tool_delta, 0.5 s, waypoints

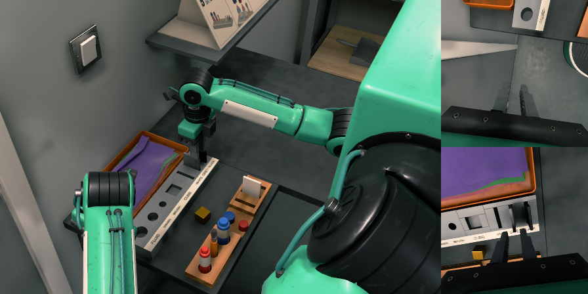R -42 849 870, 0 100 1, 47 -1 88, 21. L -216 772 512, -23 96 13, 84 26 -47, 20. Base. Camera 947, 1 69 72, 100 -2 0

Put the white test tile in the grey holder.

R342500511500500500500 L500499500 B500500500
